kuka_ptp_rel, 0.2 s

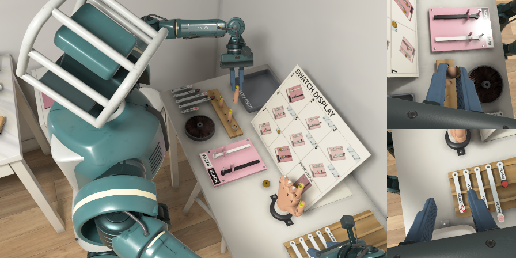R joints 86 46 -102 65 -52 74 -92, 535 -251 973, -12 52 -84, 98 22 0, 44. L joints 38 67 -35 89 -75 89 -80, 437 347 997, -2 -56 -83, -100 6 -2, 15. Torso joints 468. Base. Camera 147 -567 1930, 9 62 -78, 99 -14 0

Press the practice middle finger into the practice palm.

R: PTP_REL {A1 0.01, A2 0.03, A3 0.00, A4 0.06, A5 -0.01, A6 -0.02, A7 0.03}
L: PTP_REL {A1 3.54, A2 -4.75, A3 -1.55, A4 2.89, A5 -2.69, A6 0.32, A7 6.78}
L: GRIP(0.0)
